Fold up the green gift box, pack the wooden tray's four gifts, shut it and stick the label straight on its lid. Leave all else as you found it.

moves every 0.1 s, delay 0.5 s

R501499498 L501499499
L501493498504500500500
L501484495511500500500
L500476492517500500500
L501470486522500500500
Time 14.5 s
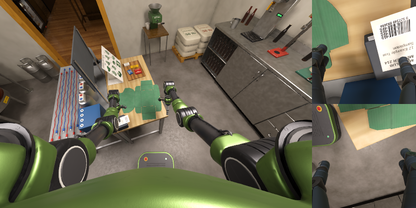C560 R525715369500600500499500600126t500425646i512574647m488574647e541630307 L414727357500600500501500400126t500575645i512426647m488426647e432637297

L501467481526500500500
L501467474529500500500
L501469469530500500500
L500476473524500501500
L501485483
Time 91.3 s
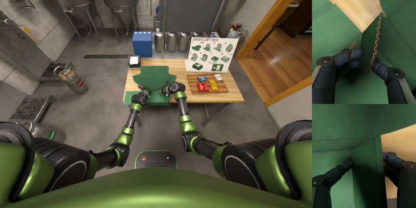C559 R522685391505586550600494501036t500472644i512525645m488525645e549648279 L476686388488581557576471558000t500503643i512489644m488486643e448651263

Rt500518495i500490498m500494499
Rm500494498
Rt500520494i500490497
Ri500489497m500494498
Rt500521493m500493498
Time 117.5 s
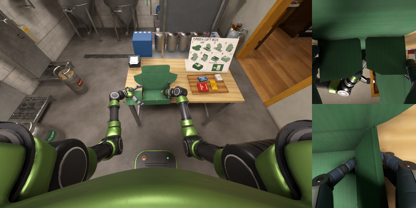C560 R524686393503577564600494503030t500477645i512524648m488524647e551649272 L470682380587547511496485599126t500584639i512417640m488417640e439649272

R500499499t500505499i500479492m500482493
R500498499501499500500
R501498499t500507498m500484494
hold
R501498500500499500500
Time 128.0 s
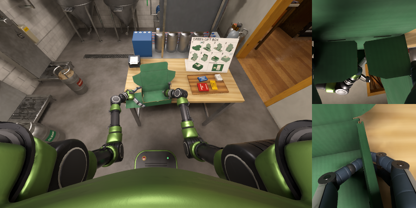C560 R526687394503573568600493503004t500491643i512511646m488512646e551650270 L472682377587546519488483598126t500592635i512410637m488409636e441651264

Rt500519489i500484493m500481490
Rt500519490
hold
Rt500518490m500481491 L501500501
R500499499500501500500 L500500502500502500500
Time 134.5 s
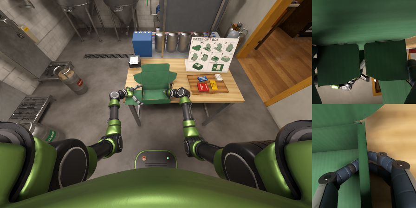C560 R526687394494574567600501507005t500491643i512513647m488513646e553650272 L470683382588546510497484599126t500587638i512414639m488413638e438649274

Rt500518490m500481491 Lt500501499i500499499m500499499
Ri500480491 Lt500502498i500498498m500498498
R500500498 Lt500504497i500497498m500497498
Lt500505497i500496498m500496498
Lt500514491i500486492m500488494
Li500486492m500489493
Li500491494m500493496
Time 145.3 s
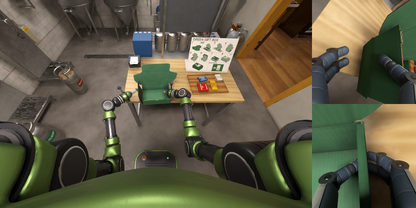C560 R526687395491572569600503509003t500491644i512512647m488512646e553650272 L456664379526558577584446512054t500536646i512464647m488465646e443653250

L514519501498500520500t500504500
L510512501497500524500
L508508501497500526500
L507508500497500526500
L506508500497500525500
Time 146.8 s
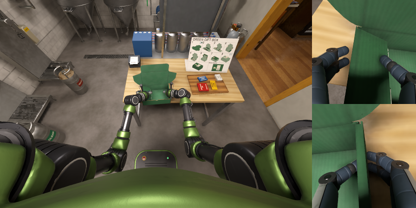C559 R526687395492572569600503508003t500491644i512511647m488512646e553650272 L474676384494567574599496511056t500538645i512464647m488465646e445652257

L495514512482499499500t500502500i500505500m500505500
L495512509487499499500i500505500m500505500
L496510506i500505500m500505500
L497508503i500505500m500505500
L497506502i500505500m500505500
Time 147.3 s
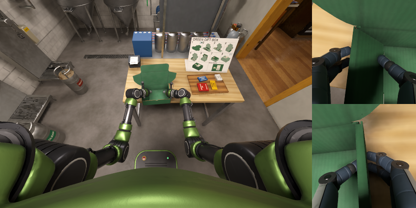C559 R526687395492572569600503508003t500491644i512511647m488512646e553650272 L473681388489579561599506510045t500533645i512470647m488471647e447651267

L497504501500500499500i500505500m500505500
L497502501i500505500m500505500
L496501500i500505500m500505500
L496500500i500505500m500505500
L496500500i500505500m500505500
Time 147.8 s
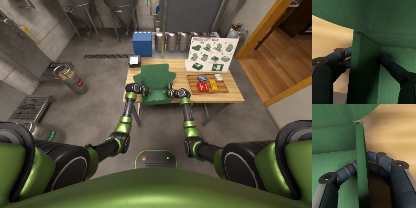C560 R526687395492572569600503508003t500491644i512511647m488512646e553650271 L471685391489587549599507510040t500536645i512478647m488479647e448648277

L497500500t500499500i500505500m500505500
Lt500499500i500505500m500505500
L498500500t500499500i500505500m500506500
Lt500495500i500503499m500503499
Lt500484497i500509496m500509496
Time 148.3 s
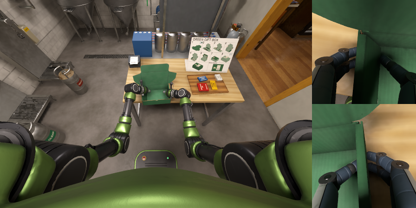C560 R526687395492572569600503508003t500491644i512511647m488512646e553650271 L470686391490587549599506510035t500537645i512485647m488485647e447648277

Lt500475493i500514492m500514492
Lt500476493i500516492m500516492
Lt500478494i500519492m500519492
hold
Li500518492m500518492
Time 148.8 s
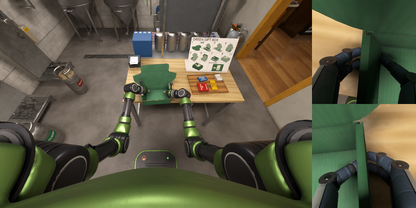C560 R526687395492572569600503508003t500491644i512511647m488512646e553650271 L469686391490587549599506510028t500535645i512490646m488490646e447648277

Lt500486495m500517492
Lt500488496i500519492m500520491
Li500519492m500520491
Li500519491
Li500519490
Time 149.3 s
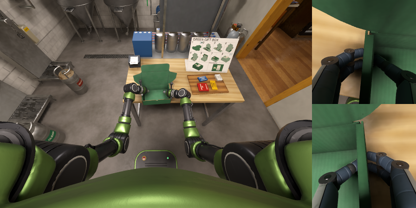C560 R526687394492572569600503509003t500491644i512512647m488512646e553650271 L468686391489586549599506510006t500519642i512496644m488496645e447648277

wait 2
L505500498504501499500t500490497i500515493m500515492
L505501498508502499500t500494498i500512494m500513494
L506501498511502498500t500496499i500511495m500511495
L506500498512502497500t500498499i500513493m500510495
L506500498511501496500t500499500i500512494
L506500498509501497500i500512494m500511495
Lt500499500i500511494
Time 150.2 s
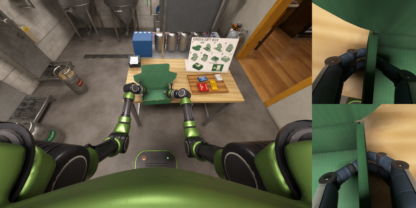C560 R527687394492572569600503508003t500491643i512512647m488512646e553650271 L468686391490586550599506510004t500519643i512497645m488498645e447648277

Lt500499500m500511495
Lt500500501
hold
Li500511495
Lt500500499
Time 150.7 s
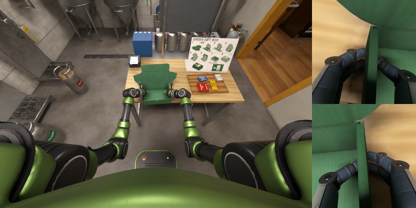C560 R527687395492572569600503508003t500492643i512512647m488512646e553650271 L468686391493578563600501509006t500520643i512497646m488497646e446650269

R499505499504498501500t500515492i500483492m500485493 L505500499501500499500
R499502499500499500500t500512494i500485494m500487495 L505500499502501500500m500511495
R500500500498500500500t500511495i500486495m500488496 L505500500503501501500i500511494
R499499500498501500500t500509496i500487495m500489496 L505499502503502501500
R498499499499502501500t500508496i500488495m500490496 L504499505503503500500m500510496
R497499499500503501500m500490496 L503499507504505500500m500509496
R496499498501504501500t500507497m500490497 L502499509504506500500
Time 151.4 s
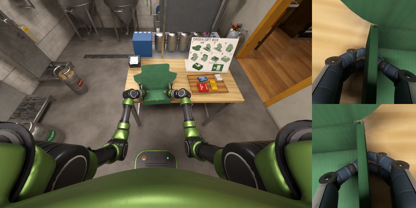C560 R527687394493572569600502508004t500492643i512512647m488513646e553650272 L468686391493577564600501509007t500521644i512497647m488497646e446650268

R496499498501504501500i500488495 L502499508504505500500
R497500498502503501500i500488496 L502500506504504500500t500499500
R497501498503502501500t500506497 L503502503505503500500
R497502499504501501500m500490496 L503504501506502500500
R497503499 L503506499506501500500i500509495m500508497
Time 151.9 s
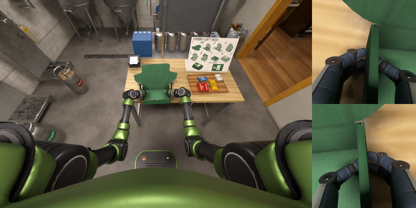C560 R527687394495574566600502506005t500492643i512513647m488514646e552650272 L468686392494574567600502507007t500521643i512497646m488498645e445650268

R497503499503500500500 L503508499506500500500
Rt500505498 L503511499507500500500
L503513499507500500500t500496499i500506497m500506498
L503514498507500500500
L503515498507500500500
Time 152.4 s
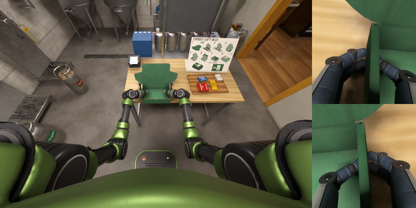C560 R527687394498573569600502501005t500492643i512514647m488514647e552650270 L468686395498570571600502502006t500522644i512498646m488498645e445650269

L503516498t500497499
hold
hold
hold
R497502499502499500500t500504498i500490496m500492497 Lt500498500i500505498m500505498
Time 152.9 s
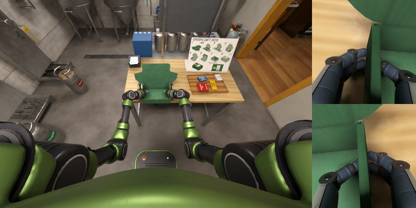C559 R527687395498572569600502501005t500492644i512513647m488514646e552650271 L468687396498568573600501502006t500521644i512498645m488498645e445650269

R497502499501499500500t500503499i500491497m500493498 Lt500499500i500504498m500504498
R498501499 Lt500501500i500503499m500503499
R498501499500499499500t500502499i500492497m500494498 L504514498
L503511499506500501500
R499500499500499499500 L503509499503500501500i500502499
Rm500495499 L502506499501499501500m500503499
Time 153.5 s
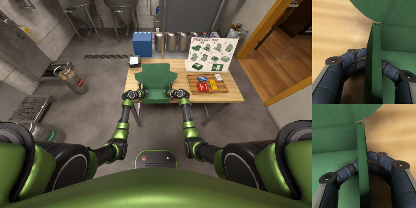C559 R527687395498573569600502501005t500491644i512513647m488514646e552650271 L468687396499568573600500501006t500521644i512498646m488499645e445650269

R500499499499499499500t500502499 L502504500499499501500t500501500
L502501500497499500500m500502499
Ri500493497 L501499500496499500500
L501499500497499500500i500501499
L501499499i500502499
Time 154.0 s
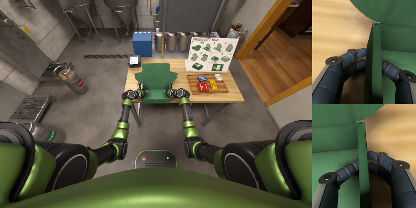C559 R527687395498573568600501502006t500491644i512514648m488514646e552650271 L468687396499570572600500501007t500523644i512498646m488498645e445650270

Rm500497499
L501499499500500500500t500499500m500503499
hold
hold
Li500503499m500504499
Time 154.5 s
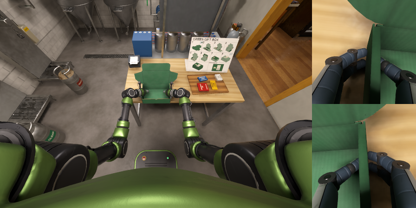C560 R527687394499574567600500502006t500490644i512513647m488513647e552650270 L468687395498574568600500502009t500524644i512498645m488498645e445650271

Rt500508497i500489496m500492497 Lt500493498i500507497m500508497
Rt500515492i500483493m500486494 Lt500485495i500513494m500514493
R499498500t500520489i500479490m500482492 L501499499t500481493i500516492m500517491
R498497500 L501497499i500516492
R498494500m500482492 L501494499t500482493i500517492m500518491
R499490500 L501491499
R499489499 L501490499i500517491m500518490
hold
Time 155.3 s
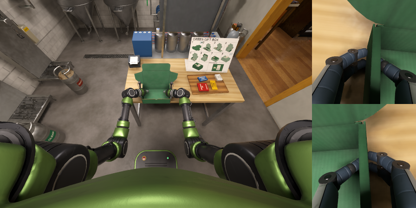C560 R527687394499574567600500502004t500492643i512513647m488513646e552650270 L468687395498574568600500502004t500521643i512499645m488499645e445650271

hold
hold
R499498500
hold
L501498499
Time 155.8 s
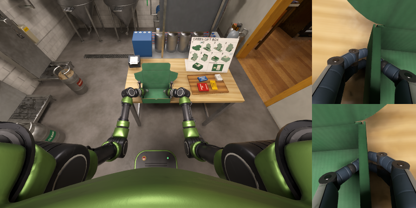C560 R527684394499574567600500502003t500492643i512512647m488512646e552650270 L468684395498574568600500502003t500521643i512500646m488500646e445650271

R499495500e500496501 L501495499e500496501
R499489500e500491501 L501489499e500491501
R499481500e500483501 L501482499e500483501
R499474499e500477501 L502475499e500477501
R499468499e500473502 L502468499e500473502
R499465499e500472502 L502465499e500472502
R499467500e500472502 L501467499e500472502
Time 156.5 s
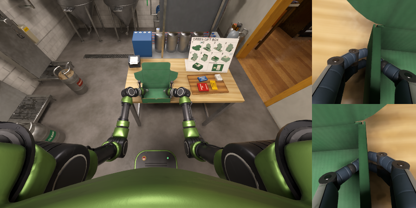C560 R527684394499574567600500502003t500492643i512512647m488512646e552650270 L468684395498574568600500502003t500521643i512500646m488500646e445650271

R499469500e500472502 L501470499e500472502
R498470500e500472502 L501472499e500472501
R498470500e500472501 L501471499e500472501
R499470500e500472501 L501471499e500472501
R499471499e500472501 L501471499e500472501
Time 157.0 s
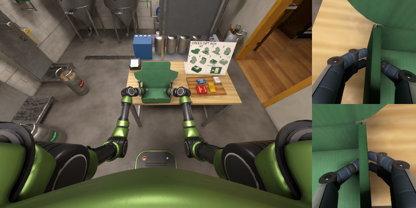C560 R527682394499574567600500502003t500492643i512513647m488512646e552651270 L468682395498574568600500502003t500521643i512500646m488500646e445651271

R499471499e500472501 L502472499e500472501
R499472499e500472501 L502473499e500472501
R499472500e500472501 L501473499e500472501
R499471500e500472502 L501472499e500472501
R499471500e500472502 L501472499e500472501
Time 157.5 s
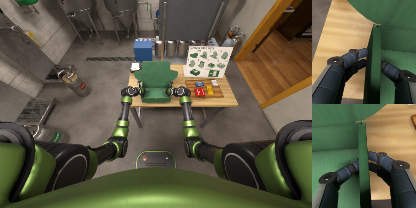C560 R527682394499574567600500502003t500492643i512512647m488512646e552650271 L468682395498574568600500502003t500521643i512500646m488500646e445650271

R499472499e500472501 L501473499e500472501
R499477499e500472501 L501477499e500472501
R499483499e500479501 L501484498e500479501
hold
hold
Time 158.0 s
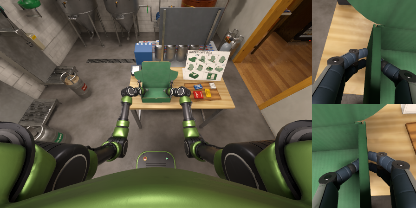C560 R527682394499574567600500502003t500492643i512512647m488512646e552651270 L468682395498574568600500502003t500521643i512500646m488500646e445651271

hold
hold
B501499500
B507497500
B517492500
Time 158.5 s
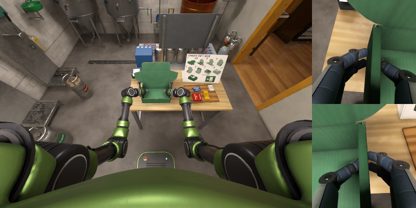C560 R527684394499574567600500502003t500492643i512512647m488512646e552650270 L468684395498574568600500502003t500521643i512500646m488500646e445650271

B528487500
R501501504500500501500 B536483501
B543480501
B549478500
B552476500
B552476500
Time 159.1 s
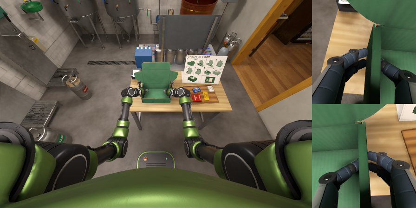C559 R528683395499574568600499502003t500492643i512512647m488512646e553650272 L468683396498573568600500502003t500521643i512500646m488500646e446650272

B551476501
B548478500
L501498498 B542481500
B535484500
B527487501
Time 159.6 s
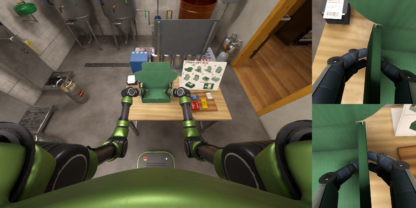C560 R527684394499574567600500502003t500492643i512512647m488512646e551650267 L468684395498574567600500502003t500521643i512500646m488500646e444650268

B517492500
B507497500
hold
hold
Li500517490m500519489
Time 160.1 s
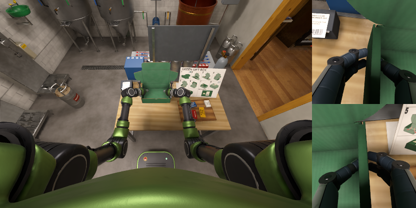C560 R527684392499574567600500502003t500492643i512512647m488512646e552650268 L468684394498574567600501502003t500521643i512500646m488500646e445650269

hold
hold
hold
hold
hold
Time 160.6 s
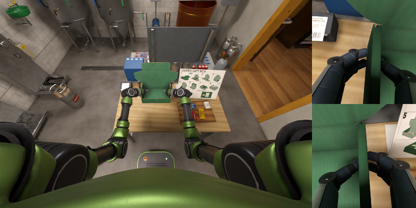C560 R528684393499574567600500502003t500492643i512512647m488512646e553650270 L468684395498574568600500502003t500521643i512500646m488500646e446650271

hold
hold
hold
hold
R498511487 L501511487
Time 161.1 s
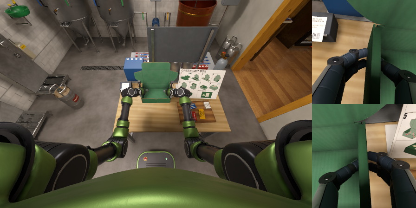C560 R527684393499574567600500502003t500492643i512512647m488512646e552650270 L468684395498574568600501502003t500521643i512500645m488500646e445650270

R498523474 L501524474
R497534463 L500534462
R497537459 L500537459
R497538458 L500539458
R498539459 L500540459
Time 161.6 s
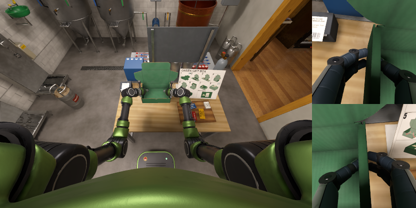C560 R527684393499574567600500502003t500492643i512512647m488512646e552650270 L468684395498574568600500502003t500521643i512500645m488500646e445650270

R498539460 L500540459
R497539460 L500540459
R497539459 L500540459
R497540459 L500540459
R498541460 L500541460
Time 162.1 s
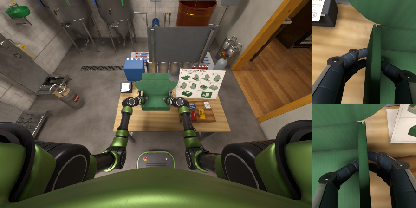C560 R527700378499574567600500502003t500492643i512512647m488512646e553653255 L467700380498574568600500502003t500521643i512500645m488500646e444652255

R498540463500500500500 L500541463
R498534474 L500534474
R498525486 L501525485
R499516495 L501516494
R499510498 L501511498
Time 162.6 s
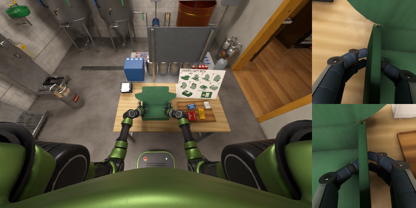C560 R526715363499574567600500502003t500492643i512512647m488512646e554653244 L467715365498574568600500502003t500521643i512500645m488500646e443653244

R499506499 L501507499
R499503499 L501505499
R499501499
Lt500483494i500517490
hold
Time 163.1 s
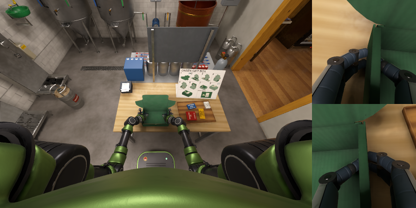C560 R526727355499574567600500502003t500492643i512512647m488512646e555652239 L467727357498574568600500502003t500521643i512500645m488500646e443652240

hold
Rt500509495i500489496m500490496 L503501499t500491497i500509495m500510495
Rt500501500i500499500m500499500 L505500499t500499500i500500501m500500501
R499499500t500499500i500501500m500501500 L506500499t500501500i500499500m500499500
R499497499t500497500i500502500m500503500 L507498498t500503500i500498500m500498500
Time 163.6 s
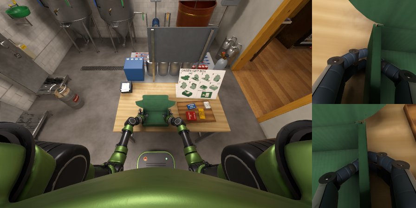C560 R526728356499574567600500502003t500492643i512512647m488512646e555652240 L467728357498573568600500502003t500521644i512500645m488500646e443653240

R500491494t500496500i500503499m500503500 L506492493t500504500i500498499m500498499
R501482486t500491501i500506499m500507500 L506484485t500509501i500489499m500489499
R501469475t500482501i500515498m500516499 L504470474t500517502i500471499m500470499
R501457465t500475502i500524499m500524499 L503458464t500514501i500471498m500472498
R501448457t500471501i500526500m500526500 L501448457t500507501i500482500m500482500
R504446457500500500500t500471501i500526500m500526500 L499445458501502500500t500499500i500495500m500495500
R522459471494500500500t500473500i500523500m500524500 L492455475505509501500t500496500
